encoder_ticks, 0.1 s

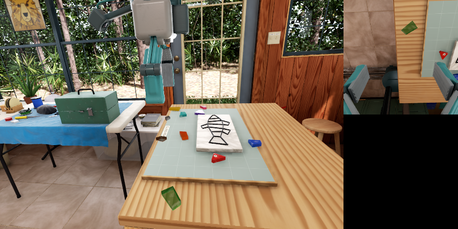R joints 7 108 209 240 0 -108 -7, 908 -100 269, 0 0 -100, 0 -100 0, 96. Torso joints 603. Base. Camera 845 198 346, 15 -92 -36, -99 -14 -6
2125,3279,209,240,2048,817,1971,96,603,0,0,2048

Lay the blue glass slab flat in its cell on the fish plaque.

2126,3279,209,240,2049,817,1970,96,603,0,-23,2054
